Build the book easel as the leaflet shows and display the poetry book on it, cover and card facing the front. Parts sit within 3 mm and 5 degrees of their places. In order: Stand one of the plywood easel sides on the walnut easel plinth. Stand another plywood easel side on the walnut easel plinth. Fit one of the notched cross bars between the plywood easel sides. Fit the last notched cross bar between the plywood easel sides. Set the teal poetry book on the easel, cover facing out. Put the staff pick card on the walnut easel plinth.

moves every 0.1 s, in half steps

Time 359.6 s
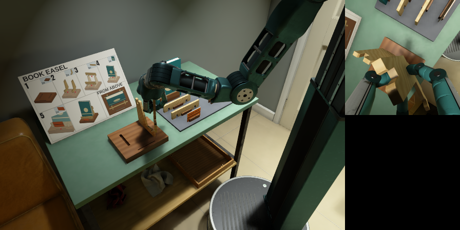C540 R472644430494597525562523425003t500495650i514508651m494504647e551610412

R380518464497456507500
R378524482500456510500
R388530497500456510500
R406532505500460510500
R431532506500466510500
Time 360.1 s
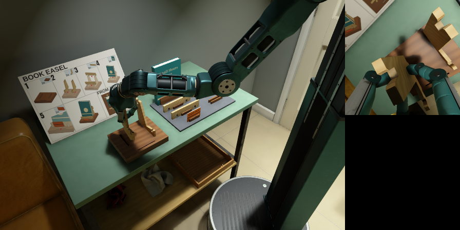C540 R444651427480596520584527453003t500495650i515508651m494504647e537601412

R454530508499474508500
R477526506499486506500
R492520506501494504500
R501512502
hold
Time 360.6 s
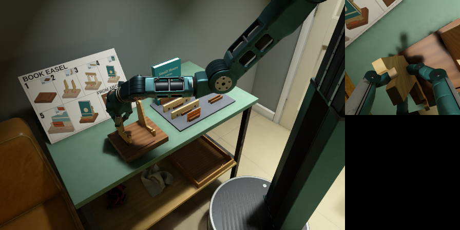C540 R439656428475595518587530461003t500495650i515508651m494504647e535600414

R500500500
hold
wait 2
R500502500
R500506497500500497500
R500508497
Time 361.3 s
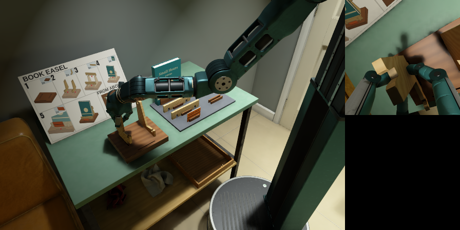C540 R439657428475595518587530461003t500495650i515508651m494504647e535599414

R502508499
R501508502
R502504503
R504500502
R507500503
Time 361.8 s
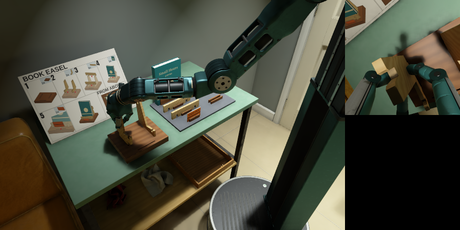C540 R440659428476595518587529461003t500495650i515508651m494504647e535599414

R505500504
R505500504
R505500504
hold
R494504499504500495500
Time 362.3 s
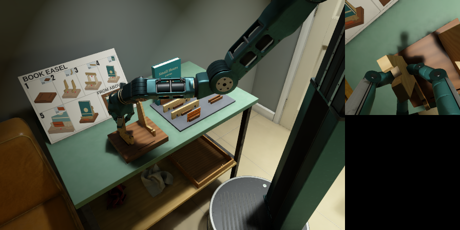C540 R441659428476595518587529461003t500495650i515508652m494504647e536600414

R488506494508500490500
R490504492
hold
hold
R500496500
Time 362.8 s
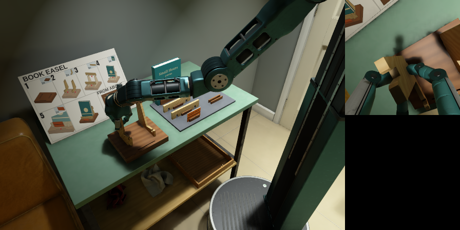C540 R439660427480596521588527462003t500495650i515508652m494504647e531597413

R500498500
hold
R494500499502500496500
R487500499508500487500
R488502496512500486500
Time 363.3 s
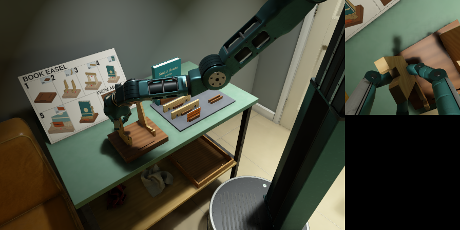C540 R438660428484596523589524462003t500495650i515508652m494504647e527593412

R493504493514500492500
R499506488513500498500
R503506491511500505500
R505508494506500505500
R505510497
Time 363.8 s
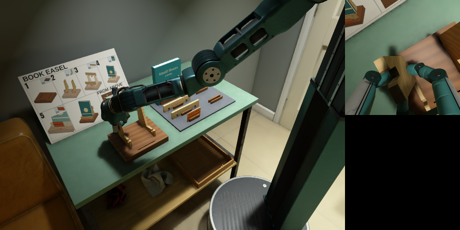C540 R438661426485593533590527465003t500495650i515508652m494504647e524589408

R500508500
R498506501
R500504500
hold
hold
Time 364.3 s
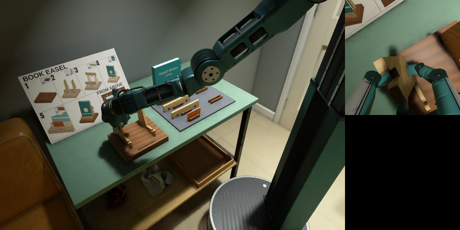C540 R438663426485593533590527465003t500495650i515508652m494504647e523588408

hold
hold
Rt500509494i486492492m508495495
Rt500501500i499500500m501500500
Rt500499500i501500500m499500500
Rt500499500i501501500m498501500
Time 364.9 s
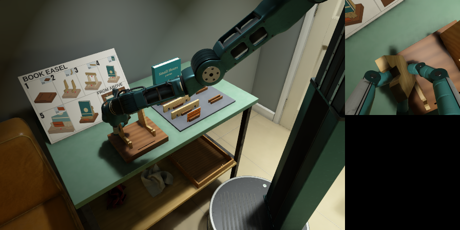C540 R438663425485593533590527465007t500493651i517510652m492505647e523588408

Rt500498499i501500499
Rt500497500i501501500m498501500
Rt500485501i507504500m490506503
Rt500480501i509505500m487507504
Rt500486501i507504500m489506504
Rt500495501i502501501
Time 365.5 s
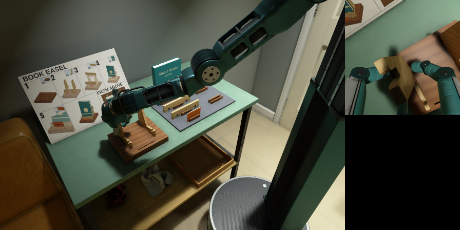C540 R438663426485593533590527465034t500475652i525514652m481511651e523588408

Ri498499501
Ri497498500m499501501
hold
hold
R502492499
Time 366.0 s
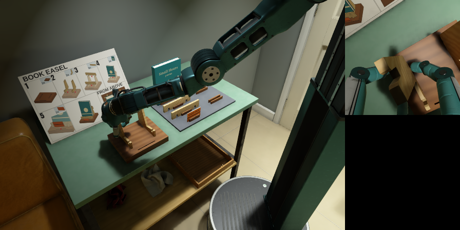C540 R438663426485593533590527465034t500475653i522513652m478513652e523588408

R504482495
R508466487
R515448480
R524428471501500504500
R533420470499500508500
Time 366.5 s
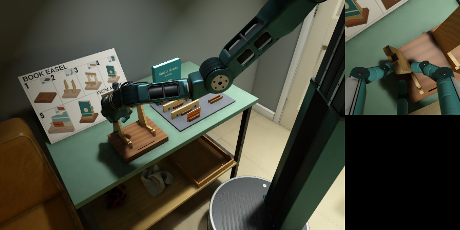C540 R441652421484593533589528465034t500475653i522513652m478513652e531596407

R549430486496502515500
R565448509494504519500
R582468541490508521500
R592480565487512519500
R594494583484514516500
